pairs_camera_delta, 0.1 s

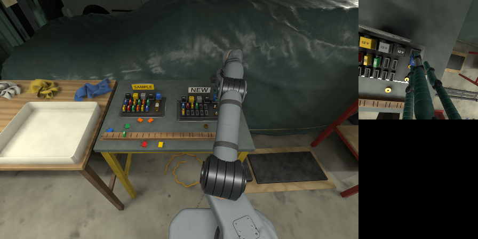R 232 -139 1014, -1 43 90, 49 -78 37, 33. Base. Head 0 49. Camera 758, 0 -66 -75

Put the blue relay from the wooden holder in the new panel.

position x=+0 y=+0 z=+2 rotation rx=+0.4 ry=+0.1 rz=-0.1 grip=-9 | base forward=+0 left=+0 turn_left=+0.0
